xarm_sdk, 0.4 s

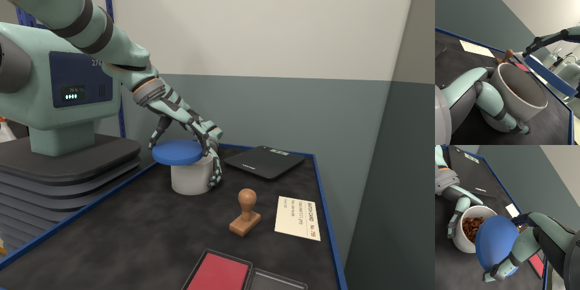R 428 -69 106, -2 -1 -100, 97 24 -2, 81, tips 13 -19 98, 17 97 100, 4 98 100. L 434 -19 35, -32 -92 -24, -95 30 11, 81, tips 12 15 100, 17 -99 97, 4 -97 102. Camera 663 -473 269, -33 89 -31, 94 35 2
right.set_servo_cartesian([428.4, -69.4, 106.5, -178.9, 0.4, 104.2])
right.set_gripper_position(850)
right.move_thumb(13.4, -19.3, 97.9)
right.move_index(17.4, 97.5, 99.7)
right.move_middle(3.5, 97.6, 100.3)
left.set_servo_cartesian([433.7, -19.3, 35.2, 154.5, -74.8, -82.9])
left.set_gripper_position(850)
left.move_thumb(12.1, 15.3, 99.8)
left.move_index(17.4, -99.5, 96.7)
left.move_middle(3.9, -96.6, 101.6)

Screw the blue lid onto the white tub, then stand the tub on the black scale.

right.set_servo_cartesian([435.3, -34.0, 110.1, -178.9, 0.4, 132.5])
right.move_thumb(12.8, -12.0, 101.1)
right.move_index(17.4, 87.5, 103.4)
right.move_middle(3.5, 94.5, 101.1)
left.set_servo_cartesian([433.7, -19.2, 35.4, 154.0, -74.7, -82.4])
left.move_thumb(13.4, 9.8, 102.1)
left.move_index(17.4, -96.9, 98.0)
left.move_middle(2.9, -89.9, 103.5)
